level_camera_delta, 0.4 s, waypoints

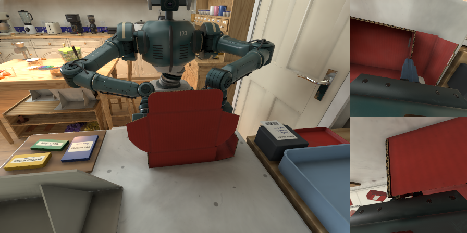R -86 409 431, 9 70 -71, 99 1 13, 16. L 133 382 476, 0 100 -1, 99 0 11, 0. Base. Camera 448, 0 54 84, 100 -1 0

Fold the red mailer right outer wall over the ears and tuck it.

R497504497501502503492 L502521501502500500500 B500500500
